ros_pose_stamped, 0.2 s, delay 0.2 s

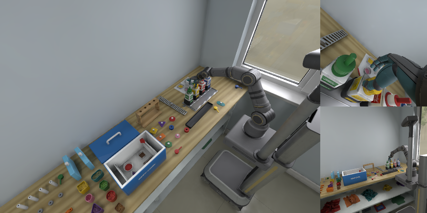R 627 -34 158, 0 0 -100, 99 -13 0, 41, tips 15 13 104, 20 67 105, 5 66 105. Base. Camera 30 867 1059, 52 -44 -74, -70 -71 -6
pose: {position: {x: 0.6268, y: -0.0345, z: 0.1575}, orientation: {x: 0.753, y: 0.658, z: 0.002, w: 0.000}}
gripper: {position: 0.0407}
thumb: {thumb_x: 0.0146, thumb_y: 0.0129, thumb_z: 0.1043}
index: {index_x: 0.0203, index_y: 0.0665, index_z: 0.1053}
middle: {middle_x: 0.0050, middle_y: 0.0660, middle_z: 0.1052}
base: {forward: 0.0000, left: 0.0000, turn_left: 0.000}

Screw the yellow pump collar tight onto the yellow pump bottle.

pose: {position: {x: 0.6122, y: -0.0573, z: 0.1575}, orientation: {x: 0.753, y: 0.658, z: 0.002, w: -0.001}}
gripper: {position: 0.0418}
thumb: {thumb_x: 0.0132, thumb_y: 0.0129, thumb_z: 0.1040}
index: {index_x: 0.0202, index_y: 0.0659, index_z: 0.1054}
middle: {middle_x: 0.0050, middle_y: 0.0669, middle_z: 0.1052}
base: {forward: 0.0001, left: -0.0001, turn_left: 0.000}
